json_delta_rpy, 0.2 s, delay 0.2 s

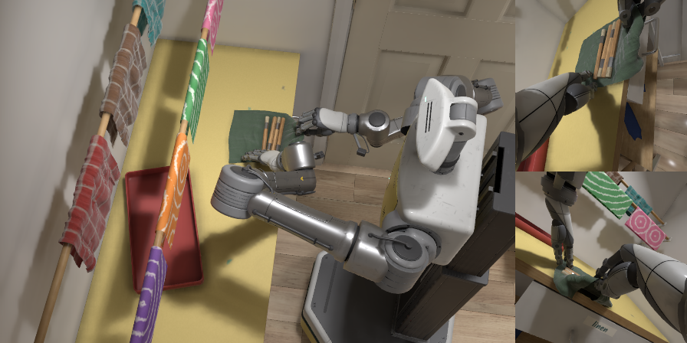R 401 -269 813, 69 7 -72, 71 7 70, 0, tips 19 51 132, 26 61 135, 6 57 134, -11 55 132. L 452 -104 765, 2 28 -96, -78 60 16, 41, tips 30 -105 101, 29 -157 102, 4 -166 110, -19 -156 105. Base. Camera 265 745 2441, 13 -46 -88, -96 -27 0

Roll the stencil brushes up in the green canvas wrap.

{"right": {"position": {"x": -6.4, "y": -1.4, "z": -6.8}, "rotation": {"roll": -0.1, "pitch": -3.6, "yaw": -0.2}}, "left": {"position": {"x": -2.1, "y": -0.5, "z": 0.1}, "grip": 0.38}}
